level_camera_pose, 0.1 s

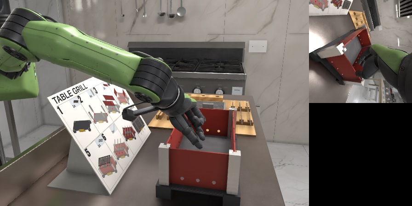R 100 283 599, 54 84 -7, 16 -2 99, 20, tips 15 29 124, 23 64 125, 7 64 125, -10 40 66. Base. Camera 1318, -1 30 95, 100 2 0
R525571400554584493516498599020t500500500i500500500m500500500r500500500 B500500500

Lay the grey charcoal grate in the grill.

R525565400554584492516499599020
